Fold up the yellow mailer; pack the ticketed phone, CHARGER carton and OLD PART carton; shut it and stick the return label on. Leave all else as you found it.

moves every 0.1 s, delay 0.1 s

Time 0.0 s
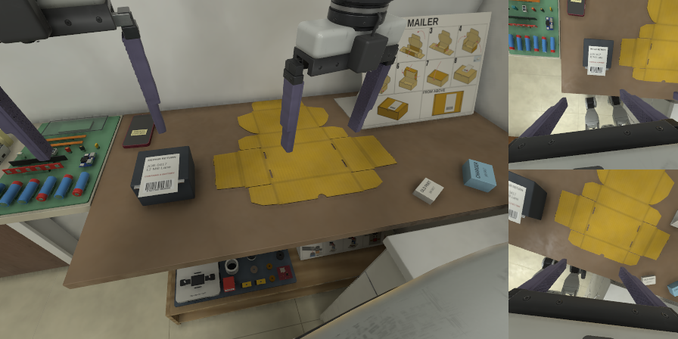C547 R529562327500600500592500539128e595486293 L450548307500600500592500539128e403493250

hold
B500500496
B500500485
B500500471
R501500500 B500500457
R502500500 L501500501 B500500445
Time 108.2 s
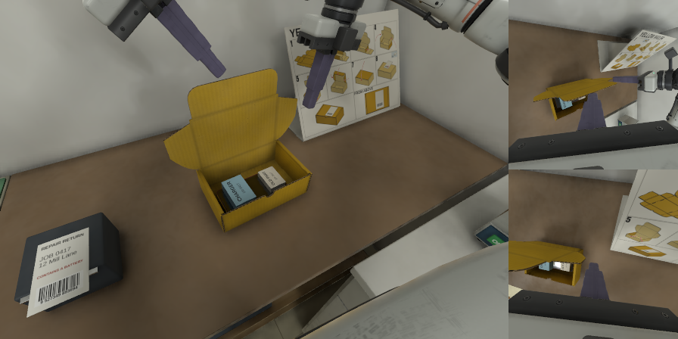C547 R529572370485598490586518549000e585522318 L486541346550582527571443541000e415512268

hold
hold
hold
hold
L500506498
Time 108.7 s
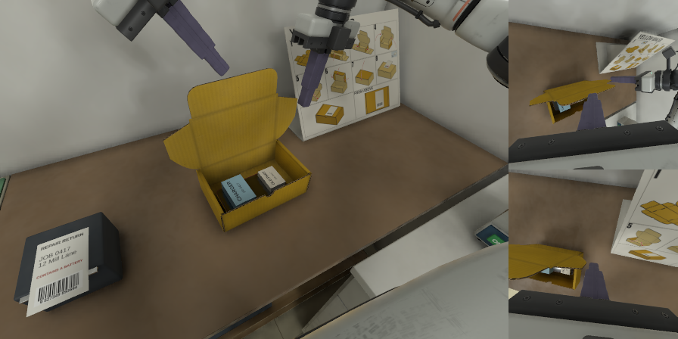C547 R528572370485599492586517549000e585522319 L486541346550582528571443541000e415512268

L500511497
L503509493
L506505488
L508507485
L508512484
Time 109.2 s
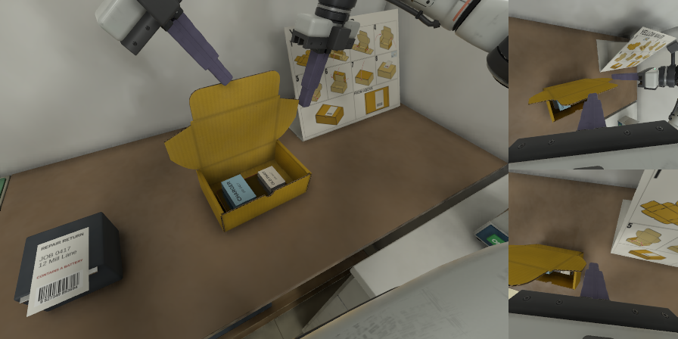C547 R528572370485599492586517549000e585522319 L488544342550581529571442540000e410514267

L508517485
L507522487
L505528490
L503533493
L501535497
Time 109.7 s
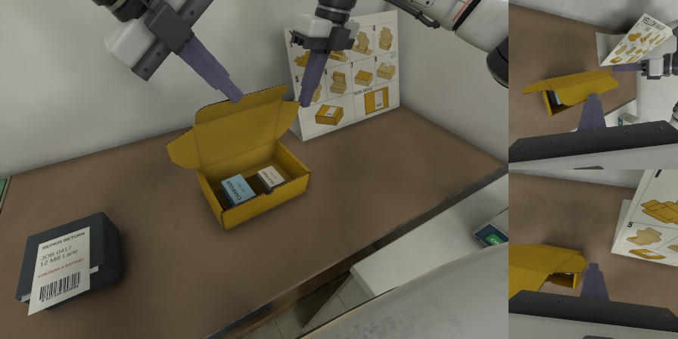C547 R528572370485599492586517549000e584523319 L492551335551581529571442540000e406517265

L500525499
L499521500
L498522503
L496520506
L496516506
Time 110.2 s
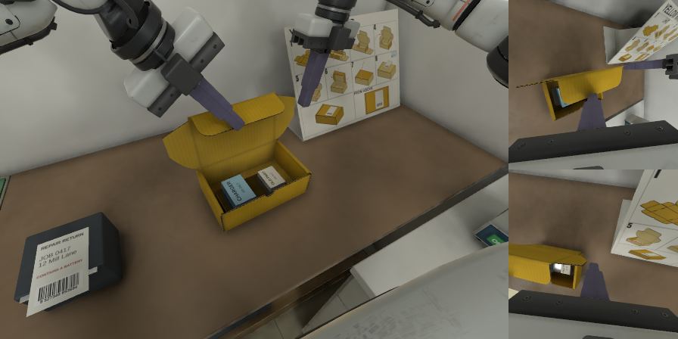C547 R528572370485599492586517549000e585522319 L492561335550582528571442540000e405522265

R500500500 L497510504e500500500
L498504501
L501492494
L501482486
L493474479
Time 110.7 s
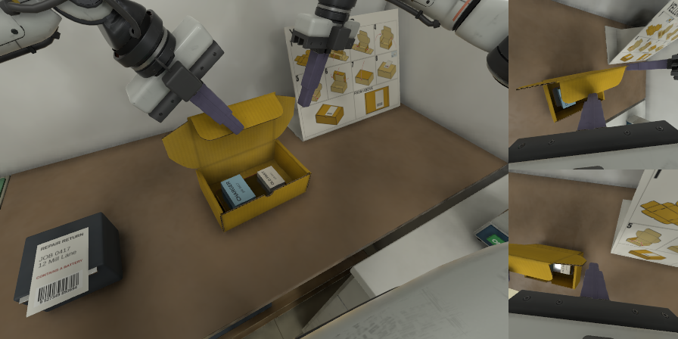C547 R528572370485599492586517549000e585522319 L492560333550582528571442541000e404520264

L482473476500500501500
L467485476497500505500
L455499478494500510500
L450506479492501512500
L449510482492501513500
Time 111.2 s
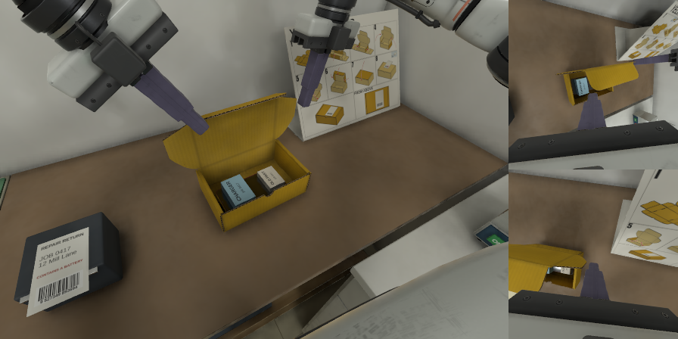C547 R528572370485599492586517549000e585522319 L473554321540589523577454544000e394515255

L451518494492500513500
L457526508492500513500
L470536520492500513500e516502516
L482539524493500513500
L492526516496500508500
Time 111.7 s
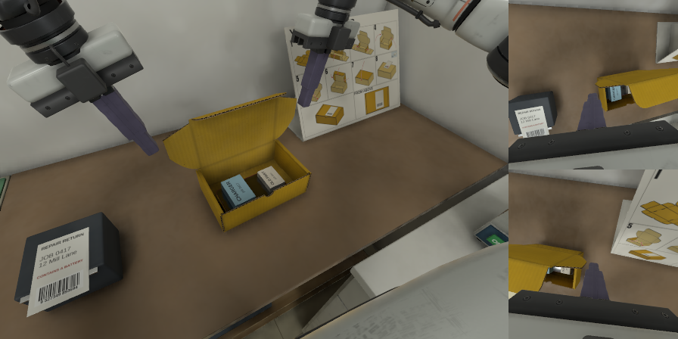C547 R528572370485599492586517549000e585522319 L454568324520597511584477548000e395516256

L498510506499500503500
hold
hold
hold
hold
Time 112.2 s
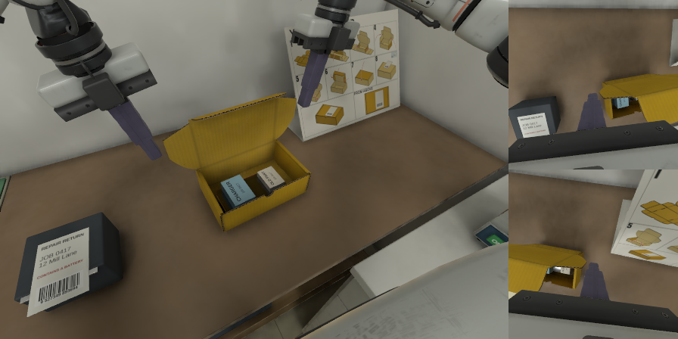C547 R528572370485599492586517549000e585522319 L453572327515598508586483549000e399517260

R494500497 L504500503
R490500494 L508500504
R495500491 L509500499
R501500488 L509500493
R503500483 L513499489
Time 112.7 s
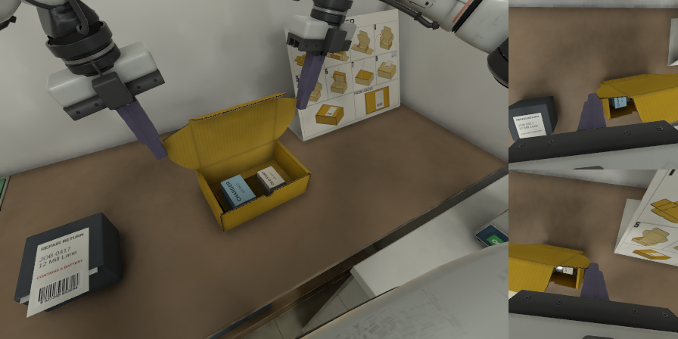C547 R526572367485599492586517549000e585522318 L456572327515599508586483549000e401517261

R501499479 L518499489
R496499477499499501500 L522499491
R491499476 L526499494
R488500478 L526500498
R486500480 L526500502
